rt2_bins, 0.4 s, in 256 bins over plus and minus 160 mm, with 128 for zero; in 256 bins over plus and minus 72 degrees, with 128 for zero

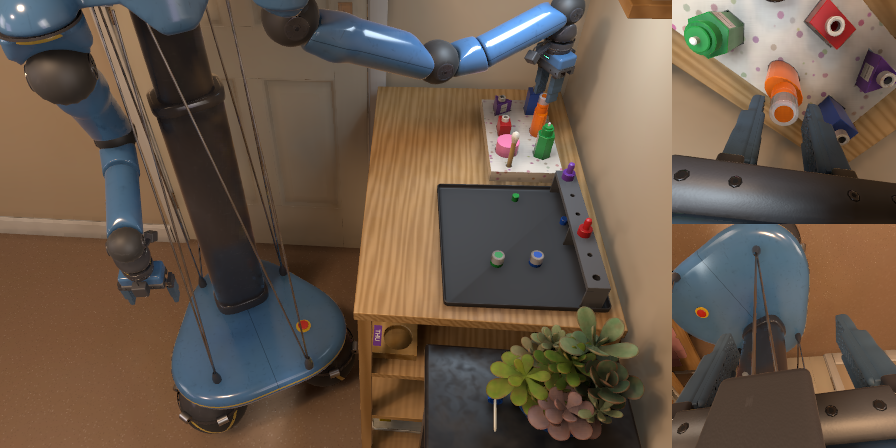R 147 -225 727, -14 2 -99, -35 -94 3, 94. L 160 846 979, 0 0 -100, -100 2 0, 37. Base. Camera 1098 -107 1821, -65 25 -72, 40 91 -5

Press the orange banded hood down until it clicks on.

0 128 128 128 128 128 128 0 128 128 120 128 128 128 156 128 128 128
